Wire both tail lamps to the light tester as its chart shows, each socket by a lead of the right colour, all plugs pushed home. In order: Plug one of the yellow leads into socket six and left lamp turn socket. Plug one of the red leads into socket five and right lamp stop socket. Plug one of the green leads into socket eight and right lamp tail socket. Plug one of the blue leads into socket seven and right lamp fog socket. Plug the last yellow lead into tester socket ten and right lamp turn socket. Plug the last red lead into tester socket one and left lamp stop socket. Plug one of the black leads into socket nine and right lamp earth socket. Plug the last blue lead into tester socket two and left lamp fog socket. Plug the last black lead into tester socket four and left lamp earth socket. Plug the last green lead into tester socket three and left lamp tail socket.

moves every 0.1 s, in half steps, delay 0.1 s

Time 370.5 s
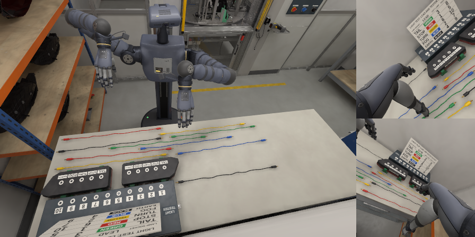C553 R426634410500600500504500400096t515488623i521606624m504606625r487607622l472604602e366599488 L514653368500600500495500600096t515512623i521394624m504394625r487393622l472396602e579636428

hold
Lm500502500
Li498500500m500519499r500511501l500502501
Li496500500m500544485r500542494l502524507
Li495500500m502554462r502563467l506554496
Lm502539457r503549448l507560468
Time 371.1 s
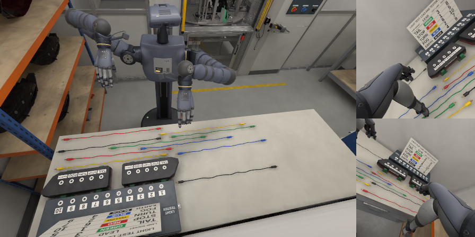C553 R426634410500600500504500400096t515488623i521606624m504606625r487607622l472604602e366599488 L514653368500600500495500600085t515512623i518395624m504430616r487425619l473412608e579636428

Li498500500m502516470l505537455
Ll501510466
Lm500501494
Lm500500496r500500498l500498495
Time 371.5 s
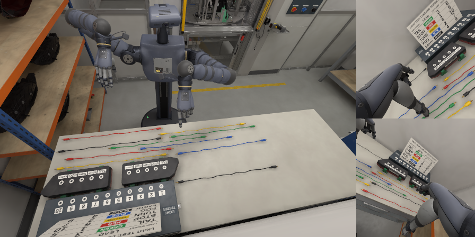C553 R426634410500600500504500400096t515488623i521606624m504606625r487607622l472604602e366599488 L514653368500600500495500600072t515512623i515395624m506456578r490460571l478462564e579636428

Rm500498500 Lr500499496l501499497
Ri498500500m500481499r500489501l500498501
Ri496500500m500456485r500458494l502476507 Lr500500498l500500499
Ri495500500m502446462r502437467l506446496 Lr500500499
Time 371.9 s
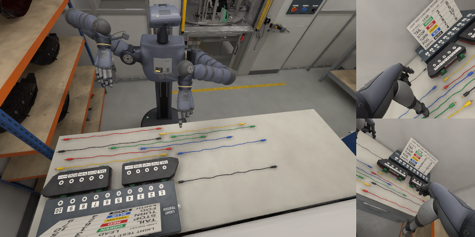C553 R426634410500600500504500400096t515488623i520606624m504593625r487598622l472602604e366599488 L514653368500600500495500600072t515512623i515394624m506456575r490460567l479461560e579636428

Rm502461457r503451448l507440468
Ri498500500m502484470r502479458l505463455
Rl501490466
Rm500499494
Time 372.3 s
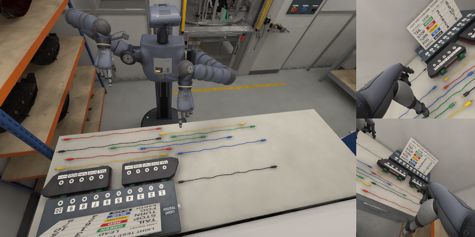C553 R426634410500600500504500400072t515488623i516605624m506544579r490540572l479537569e366599488 L514653368500600500495500600072t515512623i515394624m506456575r490460566l479461560e579636427

Rm500500496r500500498l500502495
R500496500m500500497r500500498l500501497 L500494500
R500482500r500500498l501500498e500484500 L500482500e500484500
R500466500r500500498e500466500 L500468500e500468500
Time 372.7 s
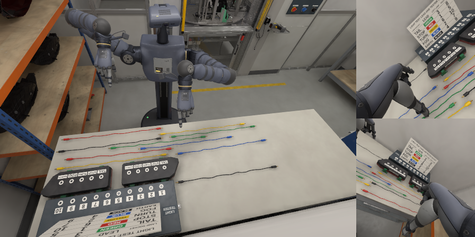C553 R426633410500600500504500400072t515488623i515606624m506544575r490539569l478539560e366599489 L514652368500600500495500600072t515512623i515394624m506456575r490460566l479461560e579636427

R500454502e500456500 L500454502e500456500
R500448502e502454501 L500448502e498452500
R500454500r500501499e502456501 L500452500e498454500
R500460500e500460500 L500460500e500460500
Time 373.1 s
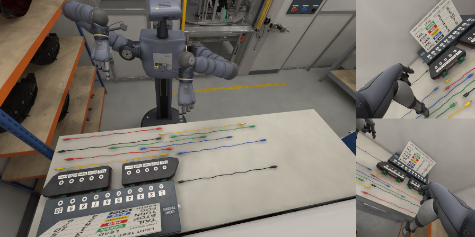C553 R426623410500600500504500400072t515488623i515606624m506544574r490539567l479539560e366590489 L514642368500600500495500600072t515512623i515394624m506456575r490460566l479461560e578627427

R500462500e500460498 L500462500e500462500
R500458500e500458500 L500458500e500458500
R500460500e500460500 L500460500e500458500
R500472502e498464499 L500472500e502466500
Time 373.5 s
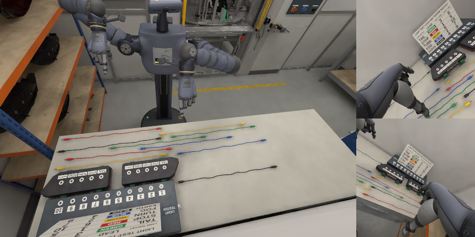C553 R426614410500600500504500400072t515488623i515606624m506544574r490540567l479539560e366581489 L514633368500600500495500600072t515512623i515394624m506456575r490460566l479461560e578618427

hold
hold
R500500498
L500496500
